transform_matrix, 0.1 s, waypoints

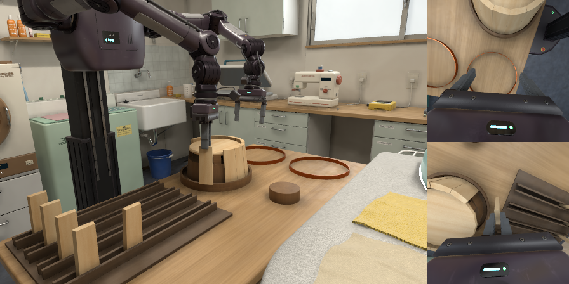R 512 -19 165, 3 -10 -99, 32 -94 11, 11. L 450 358 171, 0 -21 -98, -100 -4 0, 100. Base. Camera 1026 -700 401, -56 79 -26, 82 57 -3
right matrix: 0.946 0.323 0.029 0.512 0.325 -0.940 -0.101 -0.019 -0.006 0.105 -0.994 0.165; gripper: 0.011
left matrix: 0.041 -0.999 0.004 0.450 -0.976 -0.040 -0.212 0.358 0.212 0.005 -0.977 0.171; gripper: 0.100
base: 0.000 0.000 0.000

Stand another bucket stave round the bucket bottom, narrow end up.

right matrix: 0.868 0.494 0.046 0.514 0.497 -0.863 -0.090 0.009 -0.005 0.101 -0.995 0.164; gripper: 0.000
left matrix: 0.036 -0.999 0.019 0.450 -0.977 -0.040 -0.210 0.357 0.211 -0.011 -0.977 0.171
base: 0.000 0.001 0.000
